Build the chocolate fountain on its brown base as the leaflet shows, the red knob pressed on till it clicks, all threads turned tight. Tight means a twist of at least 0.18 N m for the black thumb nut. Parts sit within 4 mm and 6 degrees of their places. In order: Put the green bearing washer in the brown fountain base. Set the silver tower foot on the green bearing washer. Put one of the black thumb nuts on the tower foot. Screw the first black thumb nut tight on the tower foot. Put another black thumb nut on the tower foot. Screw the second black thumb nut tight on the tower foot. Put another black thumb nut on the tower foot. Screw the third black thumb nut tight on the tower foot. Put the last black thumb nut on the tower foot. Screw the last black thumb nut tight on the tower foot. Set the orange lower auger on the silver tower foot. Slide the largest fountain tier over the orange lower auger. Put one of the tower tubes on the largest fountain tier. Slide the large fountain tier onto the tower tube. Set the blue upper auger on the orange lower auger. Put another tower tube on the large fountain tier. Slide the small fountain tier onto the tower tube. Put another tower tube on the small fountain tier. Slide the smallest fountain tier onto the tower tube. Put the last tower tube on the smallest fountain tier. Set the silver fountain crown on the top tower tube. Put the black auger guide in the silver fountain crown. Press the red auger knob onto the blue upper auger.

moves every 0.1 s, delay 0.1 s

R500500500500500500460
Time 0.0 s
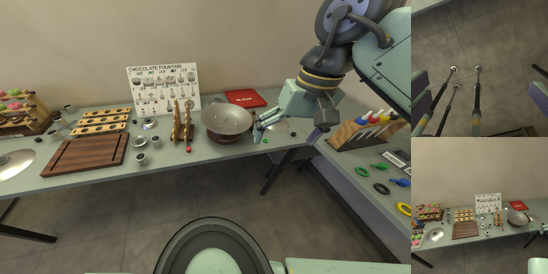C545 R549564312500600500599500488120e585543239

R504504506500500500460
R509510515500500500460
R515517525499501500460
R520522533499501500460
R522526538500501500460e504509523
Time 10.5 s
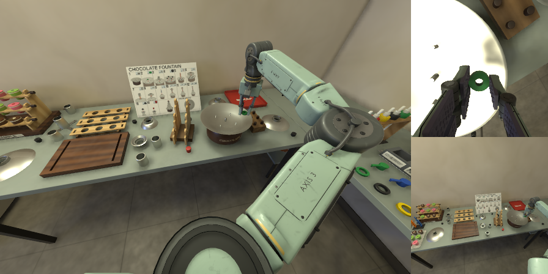C545 R544595391502600504592499461025e568551303

R468514505498498502500
R480511502499499501500
R489506501499499501500
hold
hold
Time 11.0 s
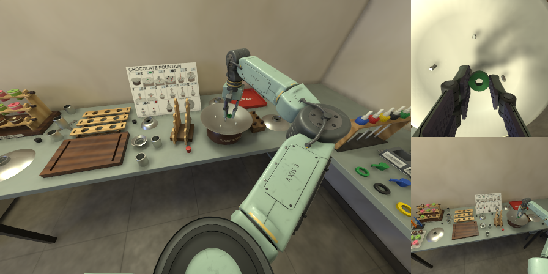C545 R529601393500600500593500463025e563554310

hold
R494502502
R487505505
R490506504
R497505501
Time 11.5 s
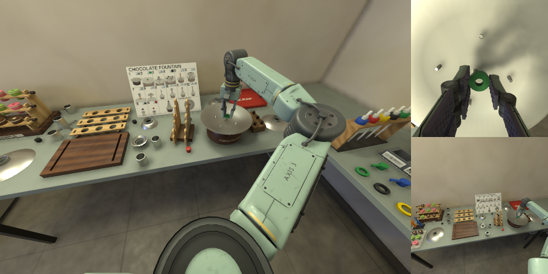C545 R526603394500600500593500464025e561555312

R500506500
R500507500
R500505500
hold
hold
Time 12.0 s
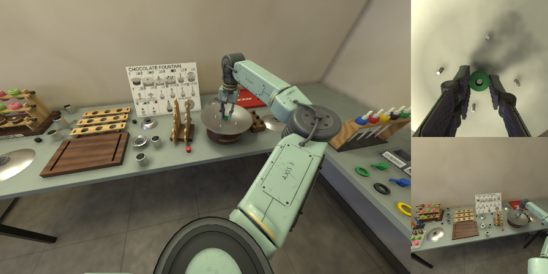C545 R525606394500600500593500464025e561556312

R500506500
R500510500
R500510500
R500507500
hold
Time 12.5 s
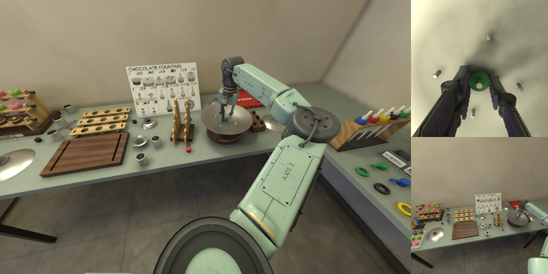C545 R525609394500600500593500464025e562558312

hold
hold
R500500500500500500515
hold
hold
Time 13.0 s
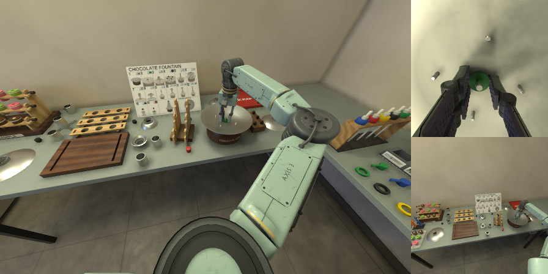C545 R525610394500600500593500464026e562558312

hold
hold
hold
R500495500
R500485500
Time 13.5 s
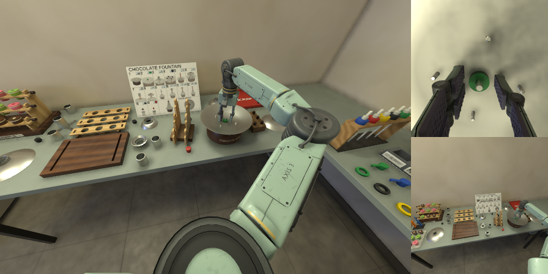C545 R525610394500600500593500463040e562558312

R500476500
R500472500
R496472499500503500522
R488474497500507500500
R477478494500510500500
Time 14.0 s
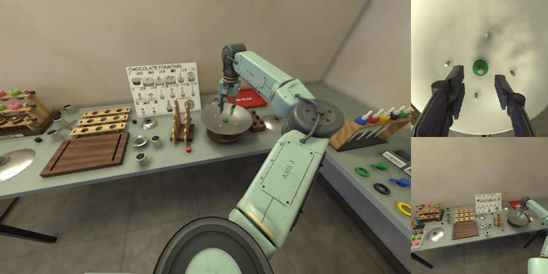C545 R524596394499600500592501461044e560552312

R466481491500513499500
R458484489500514500500
R454486489500513500500
R452489489499513501500
R452491489499513501500
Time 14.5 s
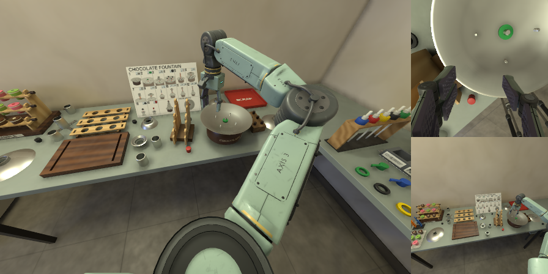C545 R506588389500600500581500442062e553545315

R452495489499514501500
R452498489499515501500
R452501490499515501500
R450502490500515500500
R453502490501514500500
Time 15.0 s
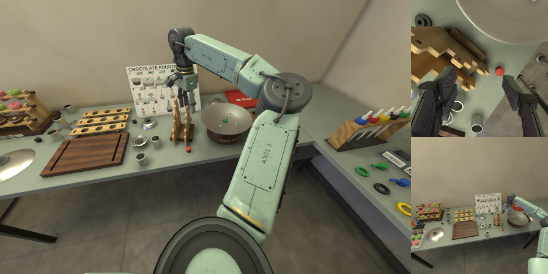C545 R480585383499600499563500422062e542541320

R456502491501513499500e476503513
R464502493501510499500e479506512
R473502495500506500500
R485500496500503500500
R494499498
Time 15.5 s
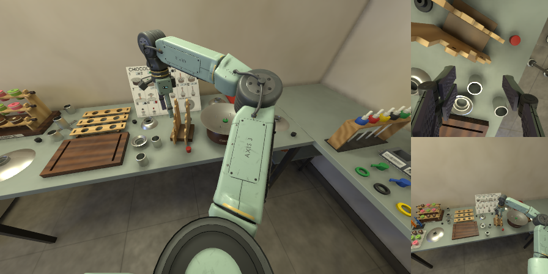C545 R458586379500600500545500411062e529542326

hold
hold
hold
B501501501
B503505503
B507510506
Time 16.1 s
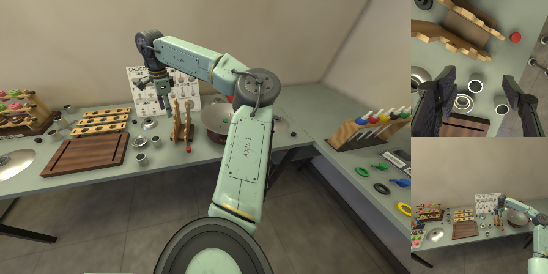C545 R457586378500600500545500410062e528541326

B511516510
B514521514
B517526517
B519530519
B522533521
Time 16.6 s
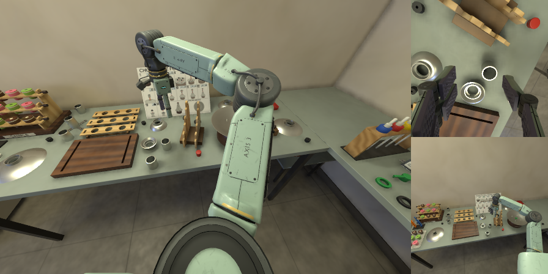C545 R457586378500600500545500411062e528541326

B524536523
B526539525
B527541527
B527543528
B527543527
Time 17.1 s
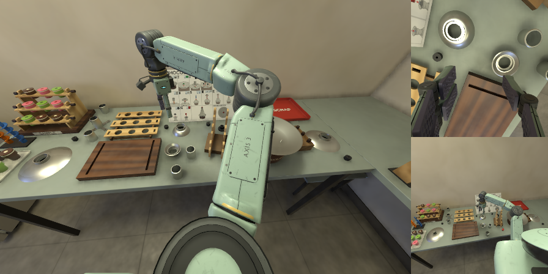C545 R457586378500600500545500410062e525541328

B528543527
B527541527
B526539526
B525538525
B523535522
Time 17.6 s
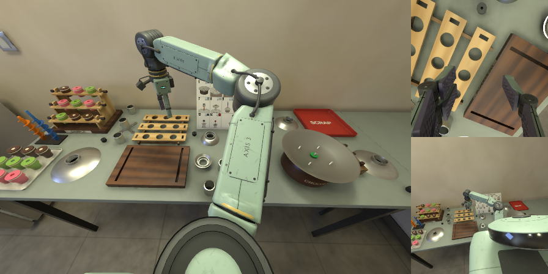C545 R457586378501600500545500411062e525541328

R501500500 B521532520
B519529518
B515524516
B512519513
B509514509
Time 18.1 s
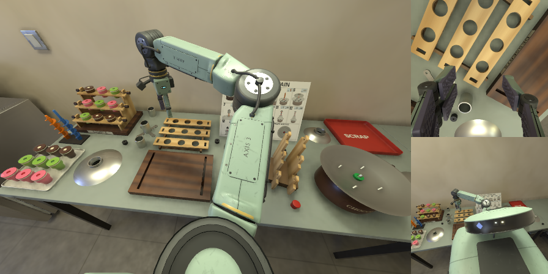C545 R457586378501600500545500411062e529541326

B506508505
hold
hold
hold
hold
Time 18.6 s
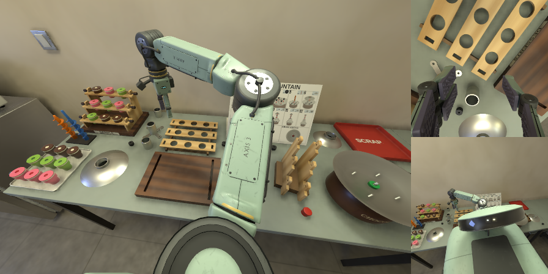C545 R457586378501600500545500410062e528541326

hold
R491506505500503500500
R481513510500506500500
R471520515500509500500
R465525518500512500500
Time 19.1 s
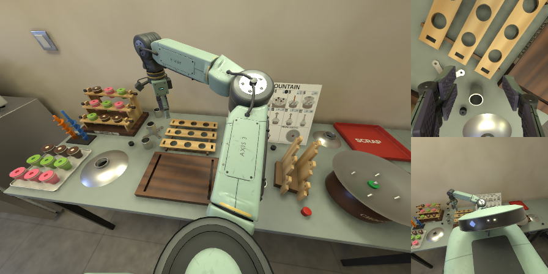C545 R453589380501600500541500409062e524543328

R461527520501514500500
R461528521501515501500
R462526520501514501500
R466524518501513500500
R472519514501509500500
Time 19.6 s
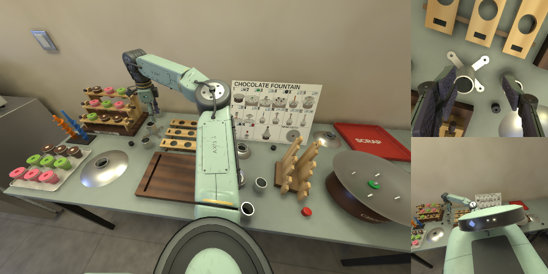C545 R433603391500600499517499401062e502551334

R481513510501506501500
R491506506
R497502502
hold
hold
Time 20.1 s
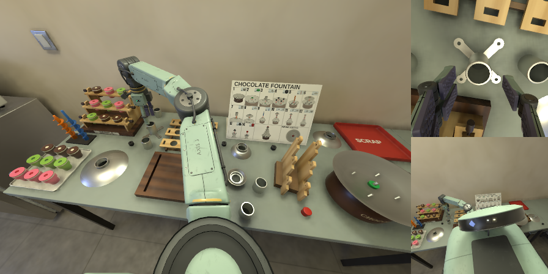C545 R424609395500600500507500400062e491556335

R499509501
R498519502
R498526501500500499500
R499525500
R499520500
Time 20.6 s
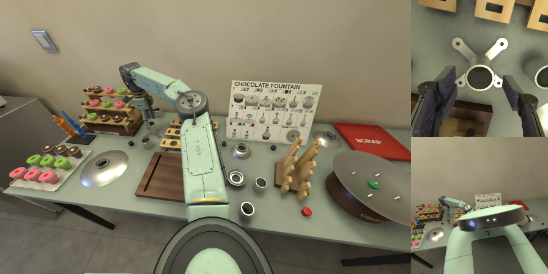C545 R423616396500600500507500400062e491559335

R500514500
R500507500
hold
hold
R500500500500500500473
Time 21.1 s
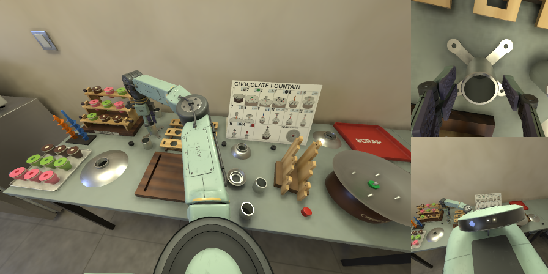C545 R423623396500600500507500400062e491562336

hold
hold
hold
hold
hold
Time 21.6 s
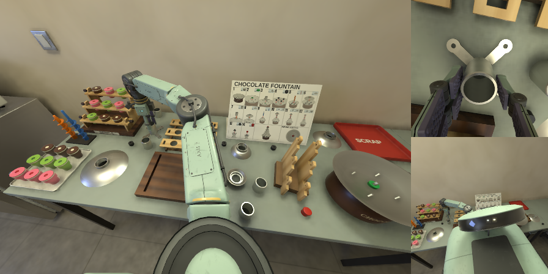C545 R423623396500600500507500400044e491562336

hold
hold
hold
hold
R500490500
R501478500
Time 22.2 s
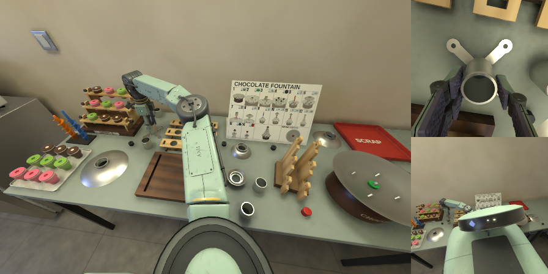C545 R423623396500600500507500400043e491562336

R505466498
R512460496
R524461493
R535464490
R543472488
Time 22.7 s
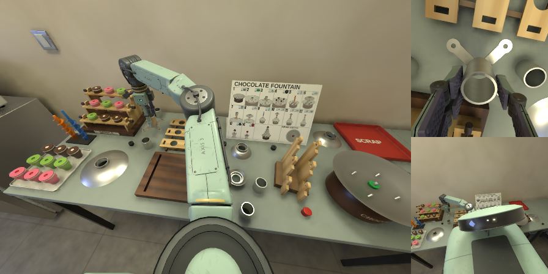C545 R427608394500600501507501400043e497553335

R548478486
R549483485
R549486485499501500500
R550488485
R552489484
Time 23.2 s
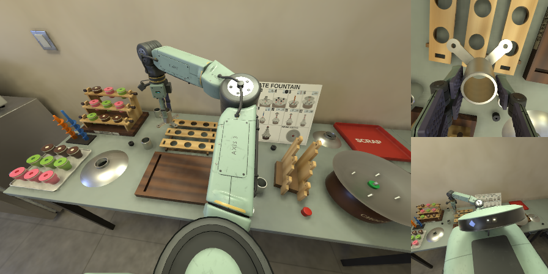C545 R454594387500600501506501400043e523545329

R552489484
R550490485499501500500
R550491485e539493473
R552491484e538493470
R551490484500501501500
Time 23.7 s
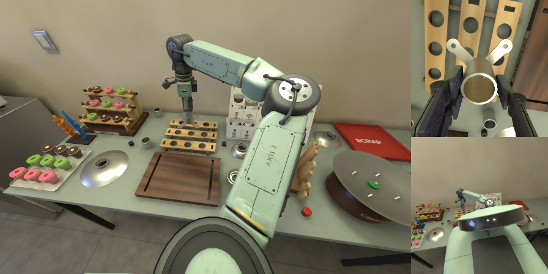C545 R479589379500600501505501400043e547541317

R552489485
R550489485499501500500
R549488484
R549488484499502500500
R550487485
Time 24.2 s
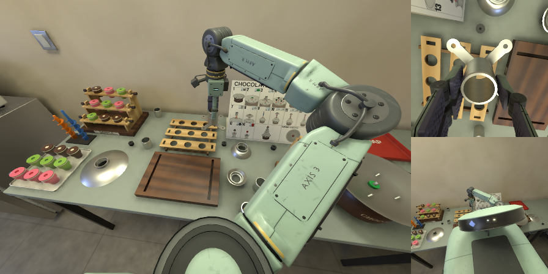C545 R507584371499600501504501400043e565539300

R550487484500501500500
R549487484500501500500
R548486484500502500500
R549486484
R549486484499502500500
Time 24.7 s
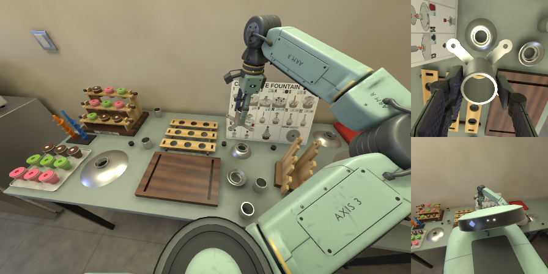C545 R537576361498600501500501400043e576540283

R550486483499502500500
R548487483500502500500
R549487483e506497476
R549487482500502500500
R548488482
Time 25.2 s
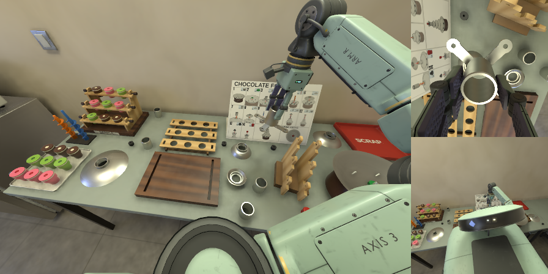C545 R564569352497600501497501400043e581540269

R548489481500502499500
R550490481500502499500
R548492480500502500500
R548494479
R548497477499501499500
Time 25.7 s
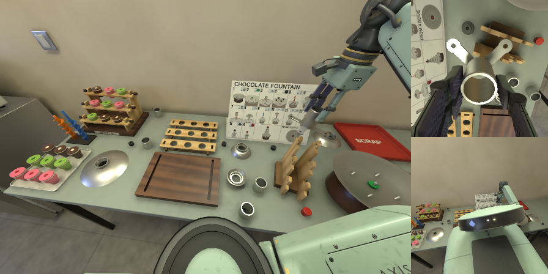C545 R591563342497600501493501400043e583541260

R547501476499502499500
R545507475
R544513473500501499500
R540520472500500498500
R536525472e502504477
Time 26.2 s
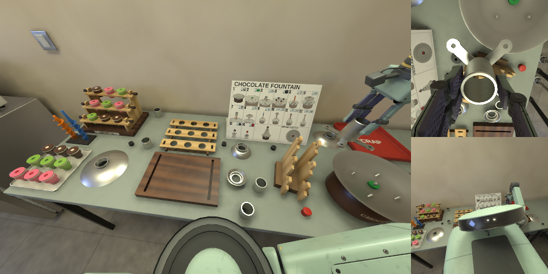C545 R615565330497600500491500400043e585544254

R532530471e501504474
R527533471500500499500
R523536473
R518533477500499499500
R514527481
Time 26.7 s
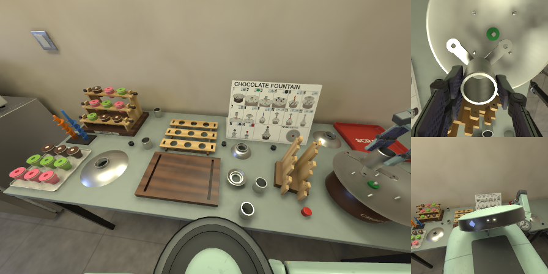C545 R633583313499600501492500400043e587550241

R508518487
R504508494
R501502498
hold
hold
R507501499
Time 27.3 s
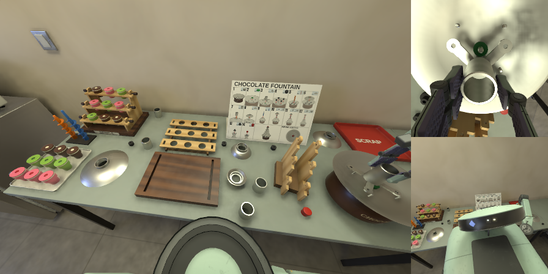C545 R638592307500600500492500400043e588554235

R515503498
R518504497
R516505497500500499500
R509506498
R503508500
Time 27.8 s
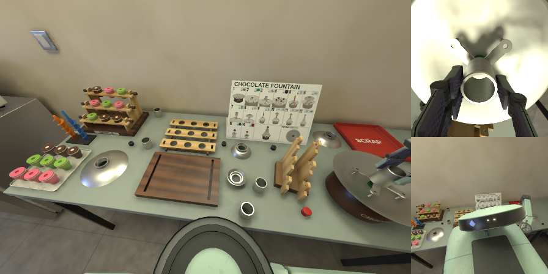C545 R644593306499600500492500400043e589555238

R500509500
R500509500
R500510500
R500510500
R500506500
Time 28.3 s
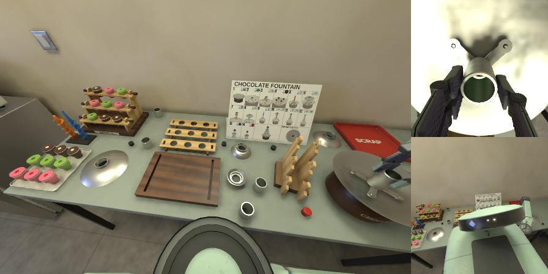C545 R646598306500600500492500400043e590558238

hold
hold
R500500500500500500514
hold
hold
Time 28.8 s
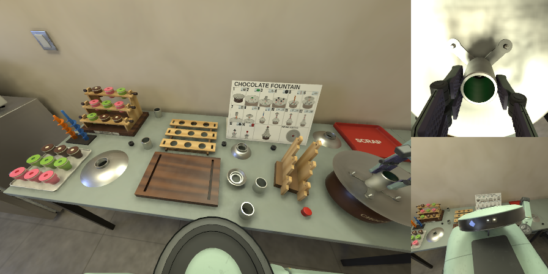C545 R645600306500600500492500400044e590559237

hold
hold
hold
R500494500
R500484500
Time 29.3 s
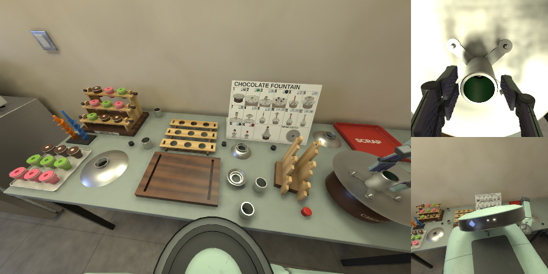C545 R645600306500600500492500400058e590559237

R499474500
R499466500
R494464504500500500482
R486467511500501500500
R475474519
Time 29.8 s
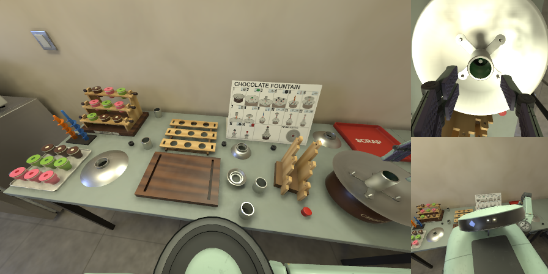C545 R644584307500600500492500400056e588551241

R464481527500501501500
R459489530
R457494530
R456496530500500500500
R456498529
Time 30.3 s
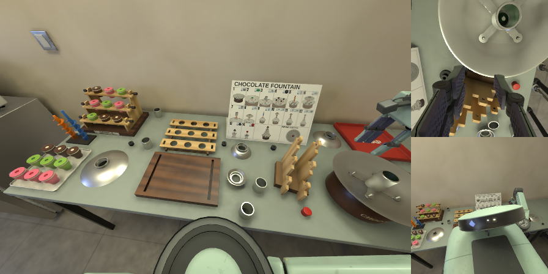C545 R623576322500600500491500400040e586546244

R454500529500500500500
R453500528500499499500
R453500526500498499500
R452501525500497499500
R452505523500497499500
